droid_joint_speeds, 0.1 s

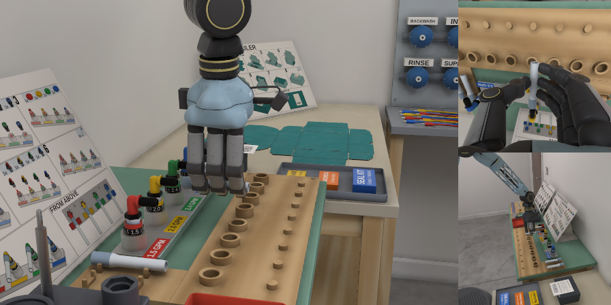R joints 13 45 7 99 -21 40 -60, 731 -123 93, -5 -13 -99, 36 92 -14, 9, tips 0 -18 175, 30 14 178, 0 14 177, -30 14 178. Torso joints 602. Camera 844 692 375, -14 -95 -28, -99 15 0

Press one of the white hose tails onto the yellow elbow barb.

[0.02, 0.05, 0.02, -0.11, -0.01, 0.05, -0.07, 1.00, 0.000, 0.000, 0.000, 0.000, 0.000, 0.000, 0.000, 0.000, 0.000, 0.000, 0.000, 0.000, 0.000]
